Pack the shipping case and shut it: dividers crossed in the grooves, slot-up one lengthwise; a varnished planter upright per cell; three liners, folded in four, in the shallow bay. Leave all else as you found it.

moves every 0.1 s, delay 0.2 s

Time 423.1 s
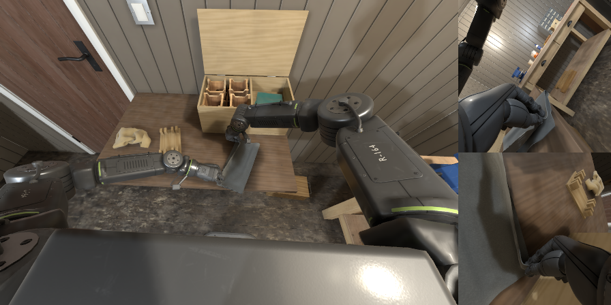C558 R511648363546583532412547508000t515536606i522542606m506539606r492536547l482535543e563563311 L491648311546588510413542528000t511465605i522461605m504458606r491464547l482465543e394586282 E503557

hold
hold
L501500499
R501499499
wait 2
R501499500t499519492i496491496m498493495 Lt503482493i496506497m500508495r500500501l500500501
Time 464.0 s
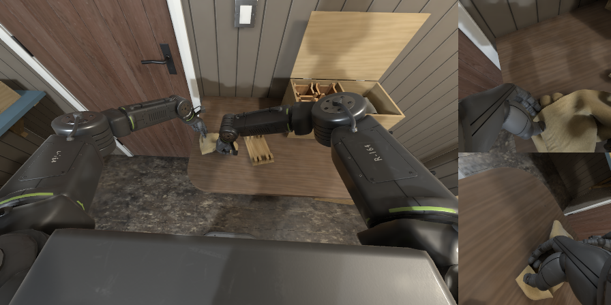C558 R502648347548585520412547512018t513524605i520555606m505555605r492534556l482533550e561563311 L471647368535583457503453412018t513476604i520445605m505445605r492466555l482467550e416572307 E503557

R508500501 L500499490
R507499501 L500499492
R506499500 L501499493
hold
hold
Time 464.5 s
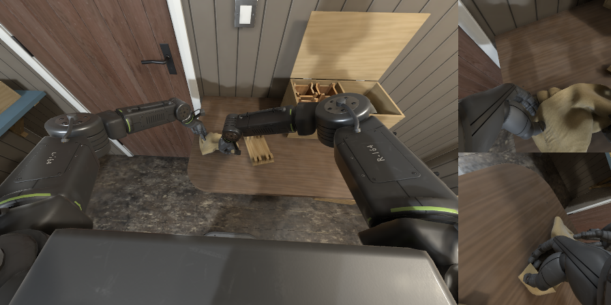C558 R505649347548585520412547512018t513524605i520555606m505555605r492534556l482533550e563563311 L471647365535583457503453412018t513476604i520445605m505445605r492466555l482467550e414572306 E503557

hold
hold
R501500499501500505500 L499500500t500495500i500504500m500505500
R502500499502501511500 L499501501500500499500
R503500498502501515500 L499501502t500495500i500505500m500506500
R504500498502500517500t500502500i500498500m500498500 L501501502t500495500i500505500m500506500
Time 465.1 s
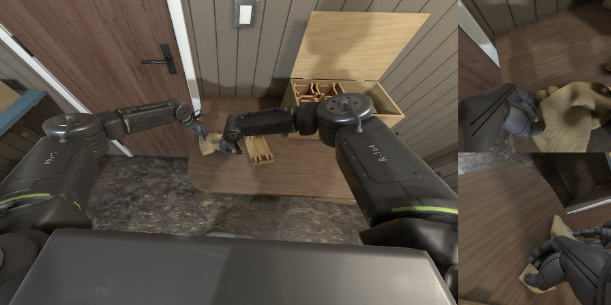C558 R505649348545587520410543512018t513524605i520555606m505555605r492534556l482533550e565564310 L470647365536583457503453412012t513473605i520448605m505449606r492466555l482467550e414572306 E503557

R504501498502500517500e525506493 L501501503t500496500i500505500m500506500
R504501499503500517500 Lt500496500i500505500m500506500
R503501499503500517500 L500500501t500495500i500506500m500506500
R503501498503500517500 Lt500495500i500506500m500506500
R503501498503500517500 Lt500494500i500506499m500506499
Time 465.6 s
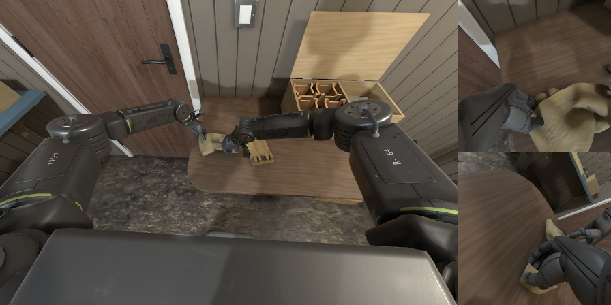C558 R505649348525594523404522514014t513526605i520553606m505553605r492534556l482533550e576566307 L470648366536583457503453412000t513468605i520454606m505456606r492466555l482467550e415573306 E503557

R503502498502500516500 Lt500492499i500506498
R503501499502500511500 Lt500491497m499506497
R502500499501500506500 Lt501484494i498507497m498509495r500500499l500500499
Lt501476491i496511496m498513493r500500497l500500498
Lt502475491
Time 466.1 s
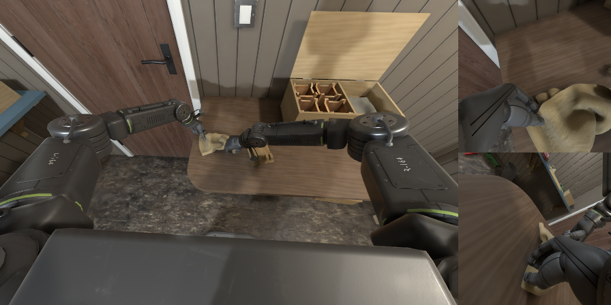C558 R506650348504596526401501514014t513526605i520553606m505553605r492534556l482533550e583570303 L470648366536583457503453412000t513467606i521459605m505458607r492466555l482467550e414573306 E503557

Ll501500498
Lm499510494r500500498l501500498
Lr500500498
Lt501478491r500500498l500500498
Li493511495r500500498l500500498
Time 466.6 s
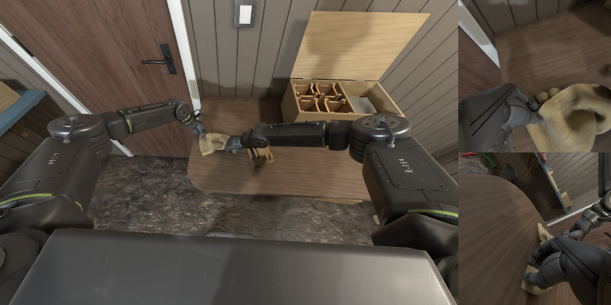C558 R506650348504596526401500514014t513526605i520553606m505553605r492534556l482533550e584570303 L470648366536583457503453412000t514464606i523459605m505461606r492466552l483467547e415573306 E503557

R499500498 Lr500500498
Lr499499498l500500498
R498500498 Li499514494
R499500498 Ll500499499
Lr500499499
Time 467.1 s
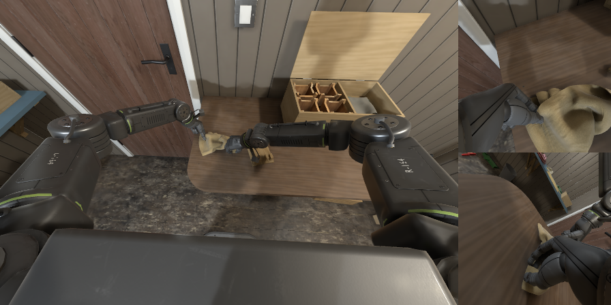C558 R505650348504596526401500514014t513526605i520553606m505553605r492534556l482533550e583571303 L470648366536583457503453412000t514466606i516457606m505463605r492466548l482467544e415573306 E503557

hold
Lr500499499l500499499
Lr500499499
hold
hold
Ri500500499
hold
hold
hold
Ri500500501
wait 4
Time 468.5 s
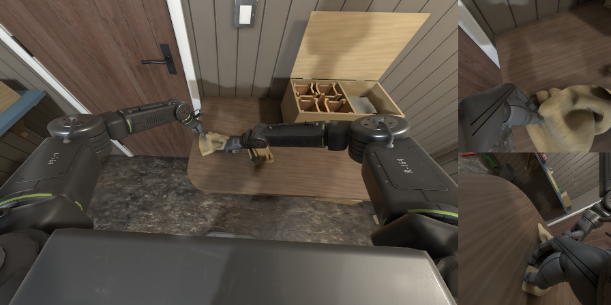C558 R505650347504597526401500514014t513526605i520552606m505553605r492534556l482533550e583571303 L470648366536583457503453412000t514466606i516457606m505463605r492464547l482465543e415573306 E503557

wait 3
R501499498500500503500t500503500i500497500m500498500
R502499499500500506500t500506500i500494500m500495500
R504499498501500509500t500506500m500495500
R505499499501500509500t500506500i500494500m500495500 L501499499
R505499498501500508500t500506500i500494500m500495500
R504499498501500507500t500506500i500494499m500494500
